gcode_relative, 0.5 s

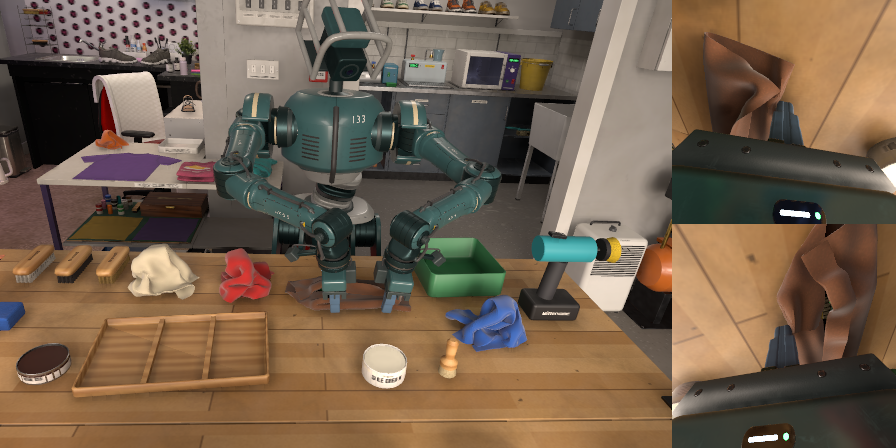R 528 3 21, -17 8 -98, -98 0 17, 0. L 521 117 19, -17 -9 -98, 98 -1 -17, 0. Base. Camera 1350 -55 604, -90 5 -43, 3 100 6

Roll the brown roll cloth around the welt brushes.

T1 G91 G1 X3.0 Y-0.8 Z7.9 A-0.2 B-0.9 C0.0 S0.0
T2 G91 G1 X2.8 Y-0.2 Z7.8 A-0.1 B-0.8 C0.0 S0.0
